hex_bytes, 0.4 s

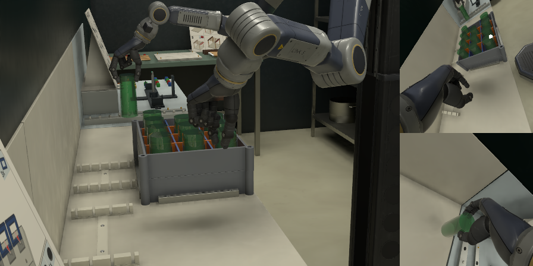R -250 299 1739, 0 100 -1, -100 0 -1, 42, tips 15 18 124, 24 75 125, 7 74 125, -9 41 57, -22 41 52. L 28 283 946, 0 100 0, 57 0 -82, 5, tips 15 -32 124, 16 -61 125, 6 -43 74, -10 -40 66, -21 -39 60. Base. Camera 475, -1 27 96, 100 3 0

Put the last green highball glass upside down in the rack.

A9D69E4B68037FB65DB688008008008008008008008008007F48177F8800800800800800800800800800F24800800800800800800800800800800800800800800800800800800
